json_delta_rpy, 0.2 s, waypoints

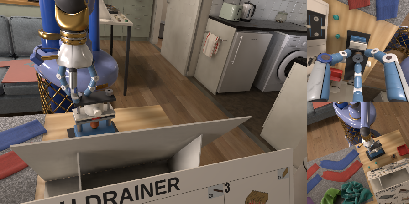R 468 -174 970, 0 0 -100, -84 54 0, 36, tips 0 -26 147, 22 13 147, -22 13 147. Base. Camera 980 -381 1285, -61 61 -52, 65 75 12

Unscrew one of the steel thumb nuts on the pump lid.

{"arm": {"position": {"x": -0.1, "y": 0.2, "z": 0.2}, "grip": 0.21, "thumb": {"thumb_x": 0.0, "thumb_y": 6.0, "thumb_z": 0.0}, "index": {"index_x": -4.0, "index_y": -2.0, "index_z": 0.0}, "middle": {"middle_x": 4.0, "middle_y": -2.0, "middle_z": 0.0}}, "base": {"forward": 0.2, "left": 0.1, "turn_left": 0.0}}
